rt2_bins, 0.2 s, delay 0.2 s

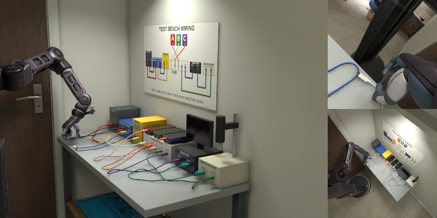R 192 -393 35, -6 -6 -100, -44 90 -3, 12, tips 14 22 91, 14 57 92, 5 36 63, -8 34 55, -18 33 50. Base. Camera -1605 -379 523, 95 -25 -19, -25 -97 0

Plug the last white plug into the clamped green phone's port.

0 122 125 123 109 119 128 217 128 128 128 128 128 128 128 128 128 128 128 128 128 128 128 128 128 128
